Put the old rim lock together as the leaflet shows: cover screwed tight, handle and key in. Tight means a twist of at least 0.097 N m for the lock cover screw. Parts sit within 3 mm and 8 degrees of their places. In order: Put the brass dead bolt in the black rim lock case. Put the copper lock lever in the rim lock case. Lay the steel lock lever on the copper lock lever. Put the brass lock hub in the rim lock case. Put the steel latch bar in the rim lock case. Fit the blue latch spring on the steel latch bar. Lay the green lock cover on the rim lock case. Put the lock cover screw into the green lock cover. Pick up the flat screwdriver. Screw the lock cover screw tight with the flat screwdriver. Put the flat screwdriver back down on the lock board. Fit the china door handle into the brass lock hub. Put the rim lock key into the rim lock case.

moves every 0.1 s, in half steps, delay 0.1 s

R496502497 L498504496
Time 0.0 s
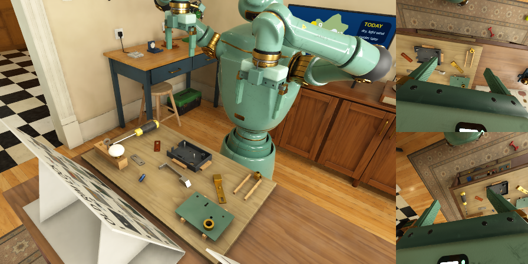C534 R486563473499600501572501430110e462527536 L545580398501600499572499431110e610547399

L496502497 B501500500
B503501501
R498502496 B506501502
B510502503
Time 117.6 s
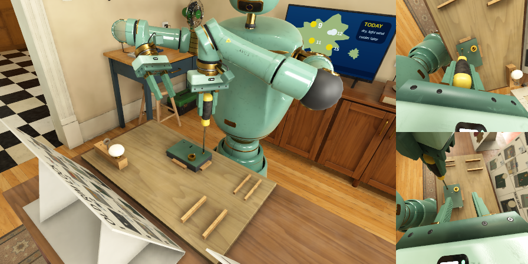C534 R480582415544573448439482423046e424555506 L510590409500600498401500488029e567557371

L497504499502604499500e506484499
L497504499502606499500e507478501
L497504499502606499500e507478501
L496504497502604499500e506484499
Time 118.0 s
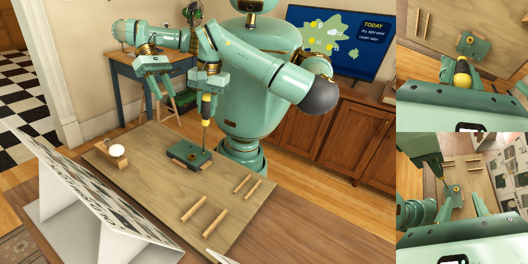C534 R480581415544573448439482423046e424555506 L510590409500600498422501562029e567557371

L496504497504606498500e506484499
L496502497504606498500e506482499
L497502499502606499500e506482499
L497502499502606499500e506482499
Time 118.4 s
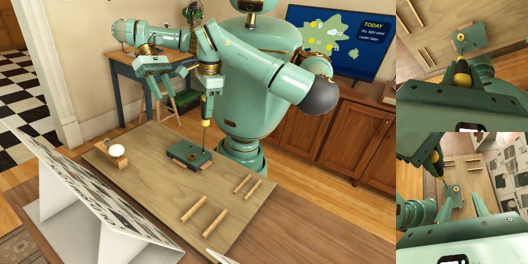C534 R480582415544573448439482423046e424556506 L510590409500600499490501599029e567558371

L495502498502606499500e507478501
L495502498502606499500e507478501
L496502500502606499500
L497502499504600498500
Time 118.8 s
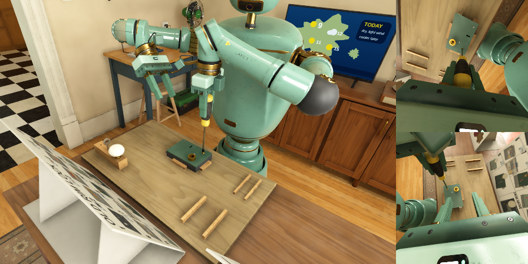C534 R480582416544573448439482423046e424555506 L510590409500600498564501577029e567559371

L496502497504584500500
L496502500503560501500
R499500498 L496502500502532499500
hold
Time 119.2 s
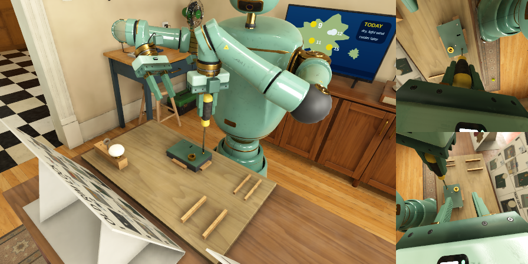C534 R480582415544573448439482423046e424555506 L510590409500600499595500531029e565564372

hold
hold
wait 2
L496504502
hold
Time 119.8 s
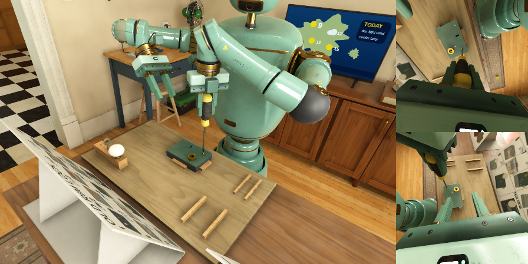C534 R480582416544573448439482423046e424555506 L510590409501600499596500530029e565564372

hold
L497504499503500501500
hold
L497504499503498501500
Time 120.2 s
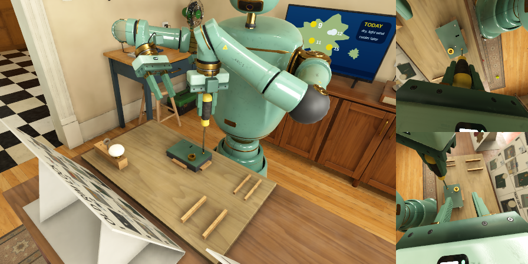C534 R480582416544573448439482423046e424555506 L510590409500600499596500530029e565564372

L497502499502488499500
L496498497502480499500
L496494497502486499500
L497492499500490500500
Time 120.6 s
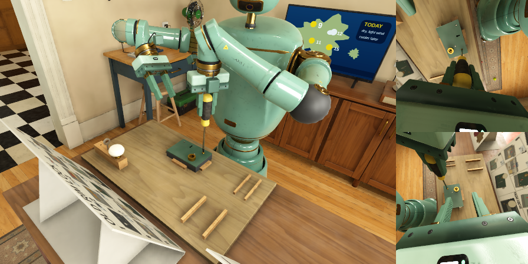C534 R480582416544573448439482423046e424555506 L510590409500600499593500537029e565563372

L497492499500472500500
L496496497500446500500
L496498497500420500500
L497500499501400502500
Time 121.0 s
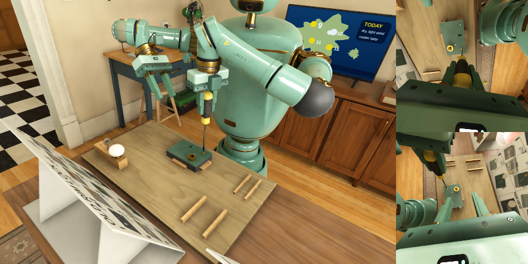C534 R480582416544573448439482423046e424555506 L510588409501600499577500564029e567557372

L497500499499394503500
L499500498498394501500
L498500496500394500500
L496502497500392500500
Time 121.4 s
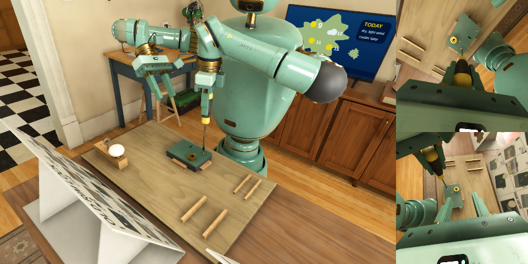C534 R480582416544573448439482423046e424555506 L510588409500600499518501598029e569549372

L497502499500392500500
L497500499500394500500
L497500499501394502500
L496500500500392500500
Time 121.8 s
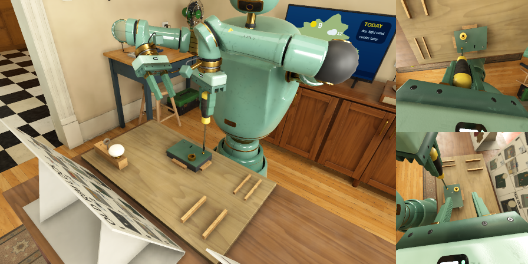C534 R480582416544573448439482423046e424555506 L510588409501600500433501574029e573536375

L496500500500392500500
L496500500500394500500
L497502499500392500500
L496500497500394500500
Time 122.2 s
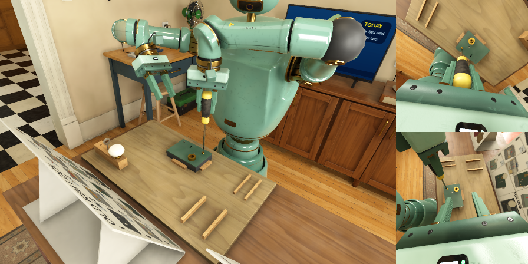C534 R480582416544573448439482423046e424555506 L510588410500600500400500502029e574526379

L495500498500392500500
L495500498500394500500
L496500497500392500500
L496500497500394500500e516464525
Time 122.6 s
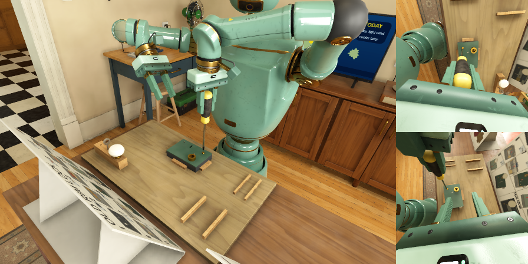C534 R480582416544573448439482423046e424555506 L510588409500600500430500428029e574517386

L496502497500392500500e516480512
L495502496500392500500e516482509
L496500497500394500500e517480511
L497502499500394500500e516482509
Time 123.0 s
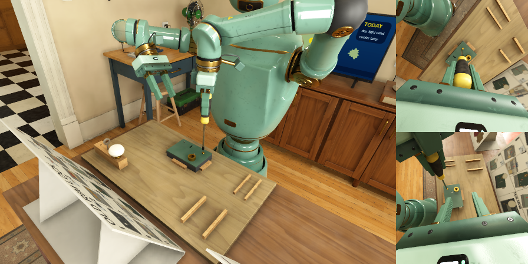C534 R480582415544573448439482423046e424555506 L510588409500600499495499400029e574517386

L496502497500392500500e516482509
L496502497501392502500e517480511
L496502497501394502500e519480510
L496500497500394500500e517480511
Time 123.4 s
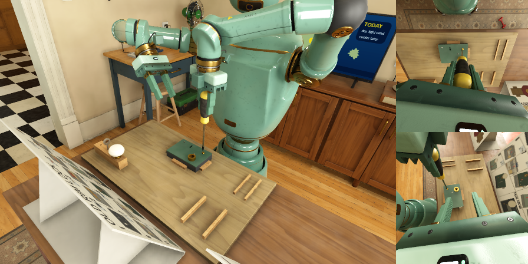C534 R480582416544573448439482423046e424555506 L510588409500600499575500434029e574517386

L498502496500392500500e516484509
L496504497500394500500e518474517
L496504497501410502500
L496504497501430502500
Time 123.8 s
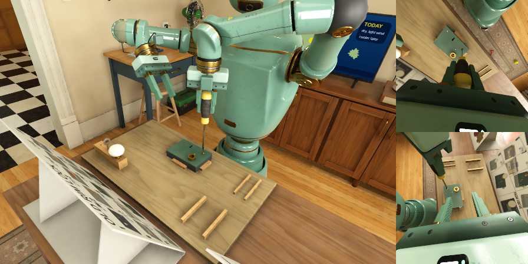C534 R480582415544573448439482423046e424556506 L510589409500600499600500499029e574516387

L497504499500452500500
L496504497500472500500
L496502497500486500500
hold
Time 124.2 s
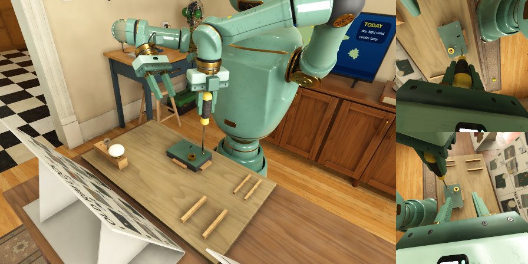C534 R480582416544573448439482423046e424556506 L510589409500600499592500538029e574512391

hold
hold
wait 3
L499504498
L502504499
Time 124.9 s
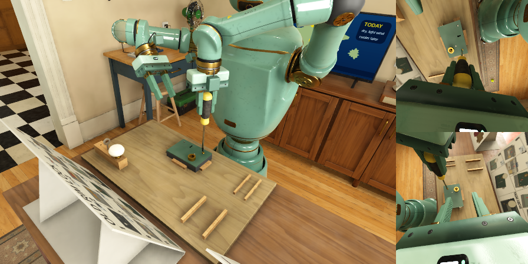C534 R480582416544573448439482423046e424556506 L510589409500600499592500539029e574512391

L502504499
L498504496
L495504496
L493502495
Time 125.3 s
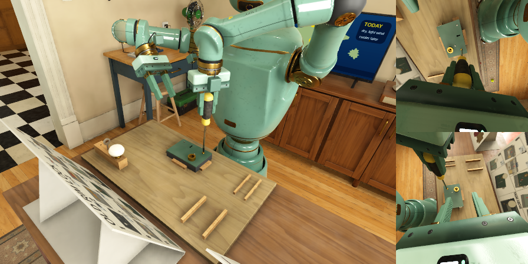C534 R480582416544573448439482423046e424556506 L511590409500600499592500539029e574512390

L490502494
L490502494
L494504497
L497504499
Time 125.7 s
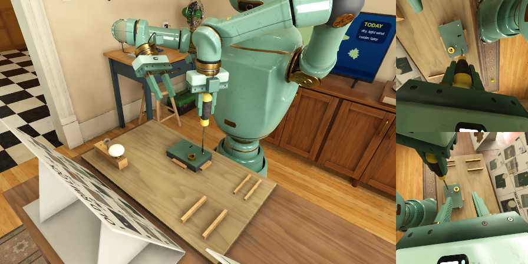C534 R480582416544573448439482423046e424556506 L510590408500600499592500539029e573513390

L501504502
L503506501
hold
hold
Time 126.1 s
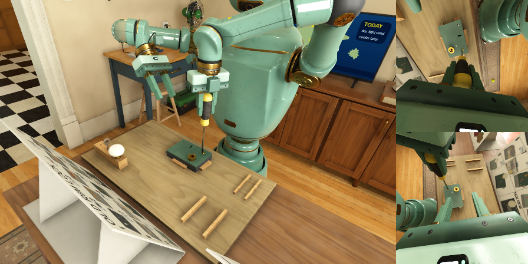C534 R480582416544573448439482423046e424556506 L510590409499600498592502539029e574512390

hold
L497502499
L496500497
hold
